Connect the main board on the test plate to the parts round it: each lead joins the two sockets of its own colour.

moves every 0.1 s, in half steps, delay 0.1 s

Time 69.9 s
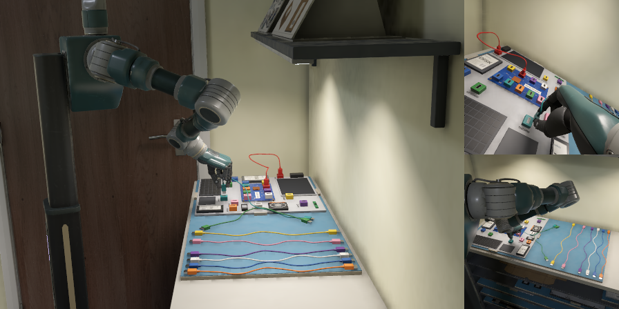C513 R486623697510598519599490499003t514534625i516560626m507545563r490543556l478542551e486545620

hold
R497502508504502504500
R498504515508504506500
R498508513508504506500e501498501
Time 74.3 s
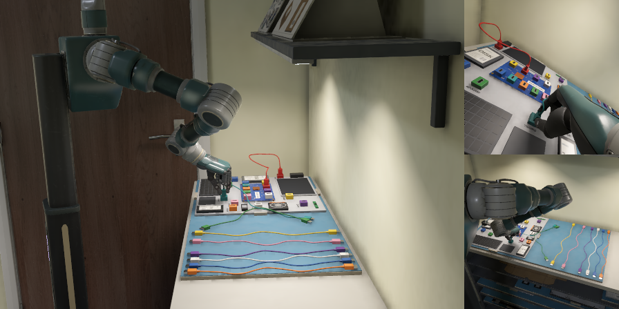C513 R486629700512598514599488497001t514537624i516561626m507545563r490543556l478542551e488550628

R500516503498500504500
hold
hold
R499508501t505531486i506466483m500500499l500500499
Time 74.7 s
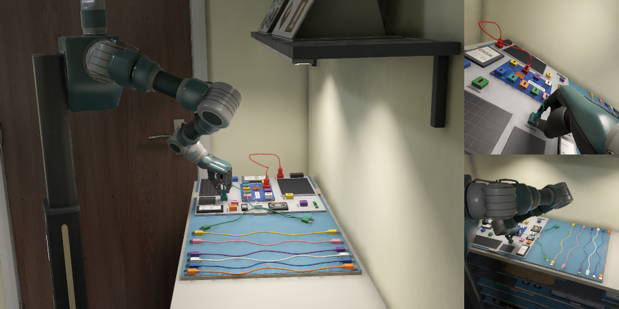C513 R486629700510599514599490497001t514537624i516560626m507545563r490543556l478542551e488549627

R499498501500500500500t504524491i505473488
R499496501t503518494i503479492
R497494503t502514496i502483494
R496494501t502511497i502488496
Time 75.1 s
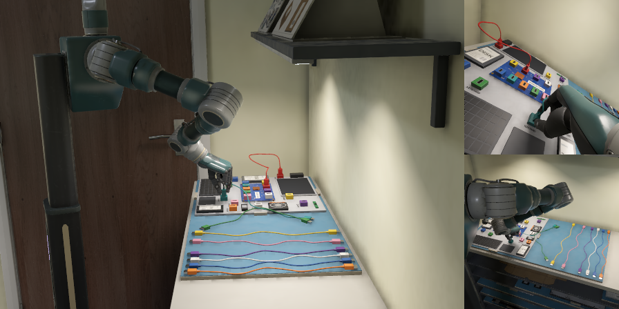C513 R486628700510599514600491497003t514535624i515560626m507545562r490543556l478542551e488549627

Rt502510497i502489496
Rt502509498i502490497m500499501r500500501l501500501
Rt502508498i502491497m500499503r500499502l501500502
Rt501507498i501491498m500500502
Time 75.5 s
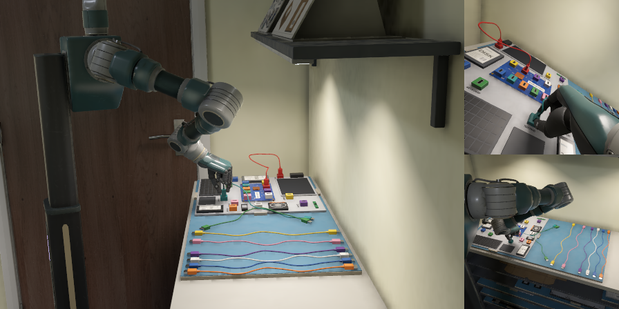C513 R486628700510599514600491497003t514535625i516561626m507545563r490543556l478542551e488549627

Rt501504498i500495498m499501503r500499502l500500502
Rt501497499i500501499m499500504r500500504l501498505
Rt501493500i500505499m499499508r500499505l500499503
Rt501493500i500505499m500499505l501498505
